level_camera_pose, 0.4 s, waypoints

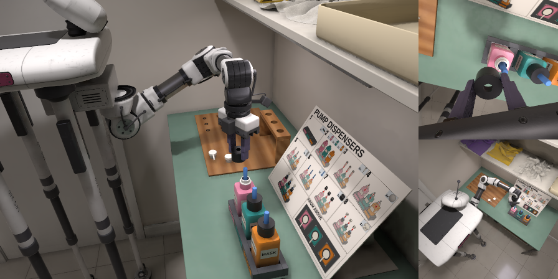R 50 481 724, 0 100 0, 62 1 -79, 40. Base. Camera 703, -3 52 86, 100 6 0
R513620431500600500562501421040 B500500500

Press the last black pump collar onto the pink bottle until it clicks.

R513620429500600500562500421029
